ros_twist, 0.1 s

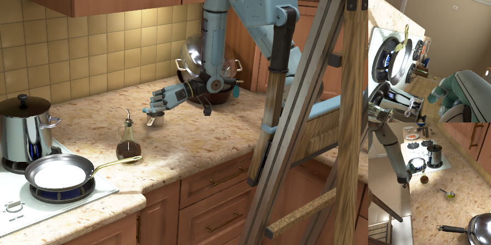R 612 191 1140, 78 49 -39, -52 86 5, 33, tips 15 13 125, 15 80 125, 6 43 74, -10 41 66, -21 39 60. Camera -617 1159 1810, 67 -62 -42, -66 -75 6

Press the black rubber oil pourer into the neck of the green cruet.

finished: true
